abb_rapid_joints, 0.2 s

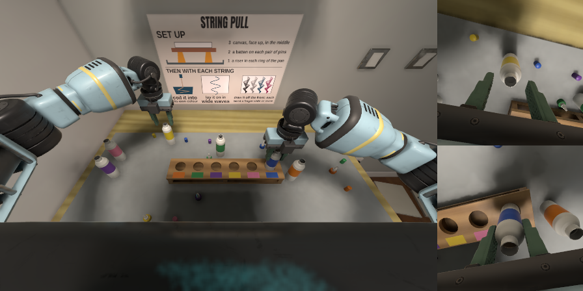R joints 81 44 -68 113 77 -101 65, 427 -199 984, 0 1 -100, 0 -100 -1, 38. L joints 99 30 -85 69 -95 90 -142, 591 228 1001, 1 0 -100, 0 -100 0, 51. Torso joints 489. Base. Head 0 50. Camera 127 0 1407, 64 0 -77, 0 -100 0
T_ROB_R: MoveAbsJ [81.1,43.6,-68.0,113.0,76.7,-100.9,65.0], vmax, fine, tool0;
T_ROB_R: g_MoveTo 38.1;
T_ROB_L: MoveAbsJ [99.5,30.4,-85.1,68.8,-95.1,90.3,-141.9], vmax, fine, tool0;
T_ROB_L: g_MoveTo 51.0;
Set_torso [489.0];
Set_base [0.0,0.0,0.0];
Set_head [0.0,50.4];

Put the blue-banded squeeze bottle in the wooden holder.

T_ROB_R: MoveAbsJ [79.7,43.8,-68.7,112.8,75.0,-99.4,64.6], vmax, fine, tool0;
T_ROB_R: g_MoveTo 33.2;
T_ROB_L: MoveAbsJ [96.7,30.2,-85.9,68.2,-96.6,87.2,-142.1], vmax, fine, tool0;
